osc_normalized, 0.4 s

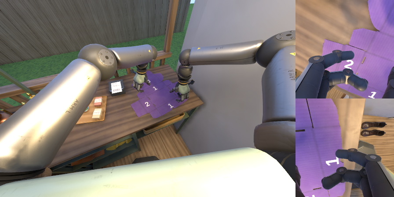R 515 -291 86, -16 -8 -98, -89 -42 18, 59, tips 0 -98 130, 23 -7 135, 0 -22 98, -23 -7 135. L 616 -13 114, -10 14 -98, 59 -79 -17, 59, tips 0 98 131, 23 7 135, 0 22 97, -23 7 135. Base. Head -7 53. Camera 132 -11 656, 59 -7 -80, -12 -99 0

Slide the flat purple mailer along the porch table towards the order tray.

[-0.001, 0.006, 0.002, 0.000, 0.000, 0.000, 0.07, 0.000, 0.000, 0.000, 0.000, 0.000, 0.000, 0.000, 0.000, 0.000, 0.000, 0.000, 0.000, -0.051, 0.113, -0.014, 0.009, -0.002, 0.057, 0.07, 0.000, 0.000, 0.000, 0.000, 0.000, 0.000, 0.000, 0.000, 0.000, 0.000, 0.000, 0.000, 0.000, 0.000, 0.000, 0.000, 0.000]
